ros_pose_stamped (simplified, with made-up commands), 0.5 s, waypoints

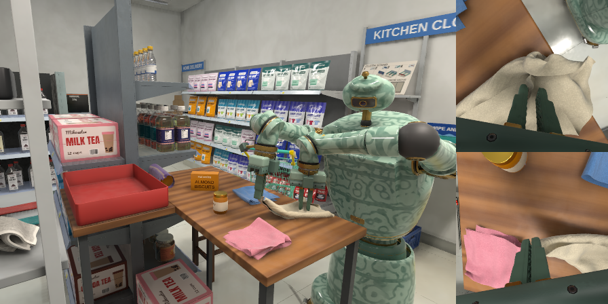R 669 -46 82, 14 -1 -99, -91 -39 -13, 2. L 489 -14 14, 2 -1 -100, -67 74 -2, 13. Base. Camera 1204 545 374, -57 -80 -20, -82 58 2
right_pose: {position: {x: 0.6693, y: -0.0456, z: 0.0820}, orientation: {x: -0.832, y: 0.551, z: -0.060, w: 0.036}}
right_gripper: {position: 0.0017}
left_pose: {position: {x: 0.4888, y: -0.0143, z: 0.0144}, orientation: {x: -0.360, y: 0.933, z: -0.010, w: 0.008}}
left_gripper: {position: 0.0130}
base: {forward: 0.0000, left: 0.0000, turn_left: 0.000}

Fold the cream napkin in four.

right_pose: {position: {x: 0.6697, y: -0.0456, z: 0.0817}, orientation: {x: -0.831, y: 0.551, z: -0.060, w: 0.036}}
right_gripper: {position: 0.0000}
left_pose: {position: {x: 0.4895, y: -0.0147, z: 0.0117}, orientation: {x: -0.360, y: 0.933, z: -0.011, w: 0.011}}
left_gripper: {position: 0.0073}
base: {forward: 0.0000, left: 0.0002, turn_left: 0.000}
